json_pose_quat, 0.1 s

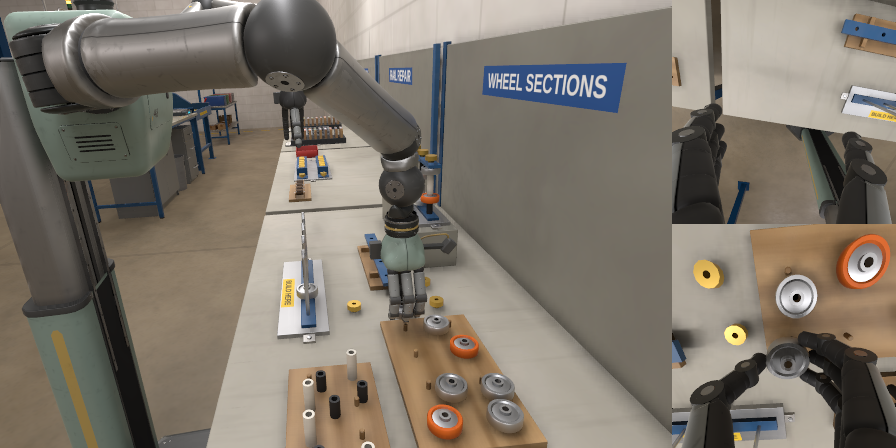R 556 -252 65, 1 0 -100, -9 -100 0, 43, tips 0 -27 144, 23 24 146, 0 34 147, -23 24 146. L 425 330 302, 0 0 -100, 0 -100 0, 126, tips 0 76 145, 23 -74 147, 0 -74 147, -23 -74 147. Base. Camera 332 -915 488, 15 93 -35, 98 -17 -5
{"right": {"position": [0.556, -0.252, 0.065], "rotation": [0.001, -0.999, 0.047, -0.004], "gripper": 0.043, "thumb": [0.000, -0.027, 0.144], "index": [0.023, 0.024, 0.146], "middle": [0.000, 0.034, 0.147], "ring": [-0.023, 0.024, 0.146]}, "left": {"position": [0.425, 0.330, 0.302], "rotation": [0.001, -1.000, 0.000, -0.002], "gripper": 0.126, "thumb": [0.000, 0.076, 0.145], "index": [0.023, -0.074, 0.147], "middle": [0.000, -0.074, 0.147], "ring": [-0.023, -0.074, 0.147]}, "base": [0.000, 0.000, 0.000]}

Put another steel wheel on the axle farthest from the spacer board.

{"right": {"position": [0.535, -0.214, 0.096], "rotation": [0.001, -0.998, 0.056, -0.004], "gripper": 0.029, "thumb": [0.000, -0.026, 0.144], "index": [0.023, 0.027, 0.147], "middle": [0.000, 0.026, 0.146], "ring": [-0.023, 0.027, 0.147]}}
